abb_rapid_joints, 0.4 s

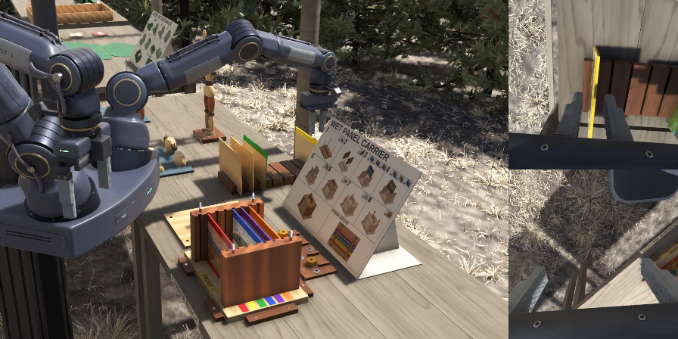R joints -15 -17 -28 115 -28 77 -7, 269 -371 1141, 0 0 -100, 0 100 0, 110. L joints 24 59 -47 43 26 73 78, 508 609 952, 0 0 -100, -77 -64 0, 24. Torso joints 591. Base. Camera 800 -1221 1629, -24 88 -41, 96 27 2
T_ROB_R: MoveAbsJ [-14.8,-16.7,-28.1,115.3,-28.2,76.5,-6.7], vmax, fine, tool0;
T_ROB_R: g_MoveTo 110.0;
T_ROB_L: MoveAbsJ [24.3,58.7,-46.8,42.6,26.2,73.3,78.0], vmax, fine, tool0;
T_ROB_L: g_MoveTo 23.9;
Set_torso [591.0];
Set_base [0.0,0.0,0.0];

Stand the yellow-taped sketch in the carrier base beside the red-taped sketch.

T_ROB_L: MoveAbsJ [24.8,60.0,-46.3,43.0,26.5,71.6,77.9], vmax, fine, tool0;
Set_base [0.0,0.1,0.0];
